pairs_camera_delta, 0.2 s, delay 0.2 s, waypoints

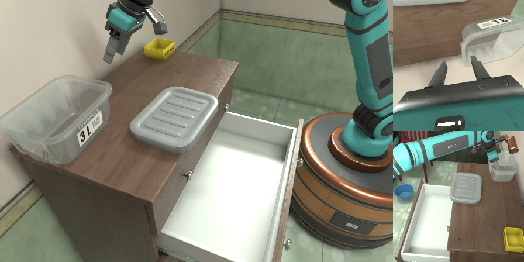R -210 -200 687, -49 65 59, -22 56 -80, 56. Camera 816, 1 -75 -66

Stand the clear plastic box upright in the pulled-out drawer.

position x=-47 y=+11 z=+1 rotation rx=-1.1 ry=+0.9 rz=+5.8
